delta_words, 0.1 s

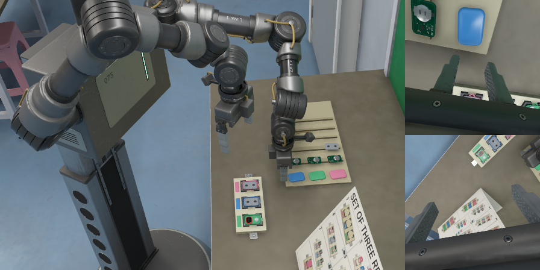R -15 928 995, 0 100 0, 52 0 85, 110. L 119 1298 1192, 0 100 0, -4 0 -100, 39. Camera 1349, -7 68 73, 99 11 0

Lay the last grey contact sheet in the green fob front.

R right 0 tipaway 0 L right 48 away 36 cw 1
